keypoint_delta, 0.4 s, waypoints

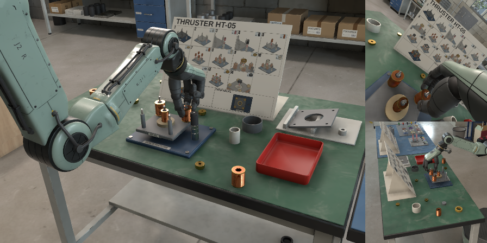R -15 483 986, 2 100 -1, 51 0 86, 27, tips 20 32 149, 31 78 150, 8 79 150, -13 51 67. Base. Camera 565, -2 47 88, 100 5 0

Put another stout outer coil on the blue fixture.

R500499500495500494505500506t500495500i500506500m500506500r500500502 B500500500
